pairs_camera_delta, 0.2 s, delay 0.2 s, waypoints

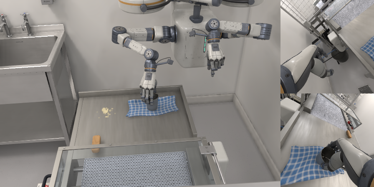R 66 23 1477, 13 83 55, -30 56 -77, 60, tips 15 13 125, 20 90 128, 4 86 126, -13 86 122, -27 86 110. L 353 -114 1422, 4 82 58, -6 -57 82, 32, tips 15 -14 125, 15 -80 125, 6 -44 74, -10 -40 66, -21 -39 60. Camera 1837, -5 -82 -58

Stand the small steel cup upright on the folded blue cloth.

R: position x=+0 y=+0 z=+0 rotation rx=+0.1 ry=-0.4 rz=-0.5 grip=-1 thumb thumb_x=-1 thumb_y=-1 thumb_z=+0 index index_x=+0 index_y=+1 index_z=+0 middle middle_x=+0 middle_y=+1 middle_z=+0 ring ring_x=+0 ring_y=+1 ring_z=+0 little little_x=+0 little_y=+2 little_z=+0 | L: position x=+1 y=+1 z=+1 thumb thumb_x=+0 thumb_y=+0 thumb_z=+0 index index_x=+0 index_y=-1 index_z=+0 middle middle_x=+0 middle_y=+0 middle_z=+0 ring ring_x=+0 ring_y=+0 ring_z=+0 little little_x=+0 little_y=+0 little_z=+0
